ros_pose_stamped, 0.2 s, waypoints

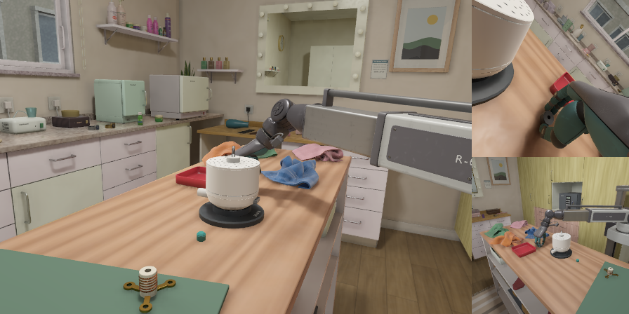R 687 -353 15, 2 -4 -100, 98 19 1, 26, tips 15 27 122, 24 68 122, 6 68 123, -8 29 64, -17 31 56. Base. Camera 368 434 284, 39 -90 -22, -92 -40 3
pose: {position: {x: 0.6868, y: -0.3527, z: 0.0153}, orientation: {x: 0.635, y: 0.772, z: -0.011, w: 0.022}}
gripper: {position: 0.0262}
thumb: {thumb_x: 0.0146, thumb_y: 0.0270, thumb_z: 0.1218}
index: {index_x: 0.0235, index_y: 0.0681, index_z: 0.1222}
middle: {middle_x: 0.0063, middle_y: 0.0683, middle_z: 0.1228}
ring: {ring_x: -0.0077, ring_y: 0.0287, ring_z: 0.0645}
little: {little_x: -0.0170, little_y: 0.0313, little_z: 0.0563}
base: {forward: 0.0000, left: 0.0000, turn_left: 0.000}

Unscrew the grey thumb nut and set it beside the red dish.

pose: {position: {x: 0.6865, y: -0.3524, z: 0.0147}, orientation: {x: 0.636, y: 0.772, z: -0.011, w: 0.017}}
gripper: {position: 0.0405}
thumb: {thumb_x: 0.0156, thumb_y: 0.0190, thumb_z: 0.1218}
index: {index_x: 0.0235, index_y: 0.0751, index_z: 0.1232}
middle: {middle_x: 0.0065, middle_y: 0.0756, middle_z: 0.1227}
ring: {ring_x: -0.0087, ring_y: 0.0297, ring_z: 0.0705}
little: {little_x: -0.0170, little_y: 0.0303, little_z: 0.0623}
base: {forward: 0.0005, left: -0.0004, turn_left: 0.000}
